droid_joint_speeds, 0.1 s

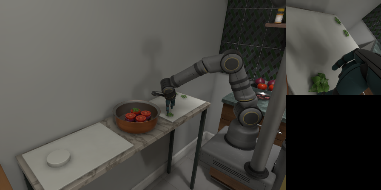R joints -34 19 -10 108 -38 66 119, 448 67 48, 1 -1 -100, 26 -96 1, 35, tips 12 7 104, 13 72 105, 5 37 62. Torso joints 452. Base. Camera -152 936 586, 63 -67 -40, -72 -69 2

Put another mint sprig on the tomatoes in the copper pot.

[-0.01, 0.13, 0.00, 0.03, -0.03, -0.12, 0.10, 0.57, 0.000, 0.000, 0.000, 0.000, 0.000, 0.000, 0.000, 0.000, 0.000, 0.000, 0.000, 0.000, 0.00]
